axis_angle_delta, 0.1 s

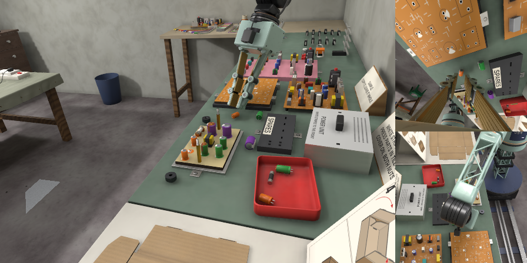R 828 -482 56, -43 25 -86, -50 -86 0, 25. Camera -7 -659 417, 82 32 -48, 32 -94 -9

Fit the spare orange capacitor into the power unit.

position: 0.0 0.0 -0.6; rotation: 0.00 0.00 -1.00 0.5
